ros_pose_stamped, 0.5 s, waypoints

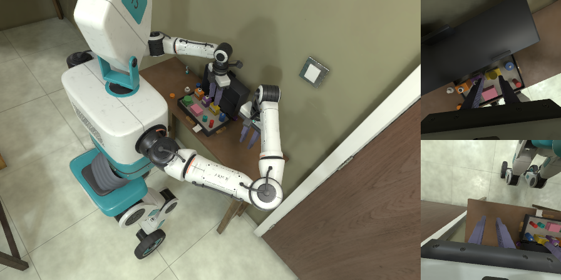R 368 -334 197, 0 0 -100, 4 100 0, 30. L 495 -42 116, 0 -1 -100, -35 -94 0, 46. Base. Camera -204 -559 980, 48 33 -81, 71 -69 14
right_pose: {position: {x: 0.3680, y: -0.3341, z: 0.1972}, orientation: {x: 0.021, y: 1.000, z: 0.000, w: 0.001}}
right_gripper: {position: 0.0296}
left_pose: {position: {x: 0.4945, y: -0.0424, z: 0.1157}, orientation: {x: 0.984, y: -0.179, z: 0.003, w: 0.003}}
left_gripper: {position: 0.0457}
base: {forward: 0.0000, left: 0.0000, turn_left: 0.000}

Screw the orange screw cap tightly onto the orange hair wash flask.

right_pose: {position: {x: 0.3681, y: -0.3338, z: 0.1973}, orientation: {x: 0.021, y: 1.000, z: 0.000, w: 0.000}}
left_pose: {position: {x: 0.4728, y: 0.0192, z: 0.1189}, orientation: {x: 0.966, y: 0.258, z: 0.002, w: 0.004}}
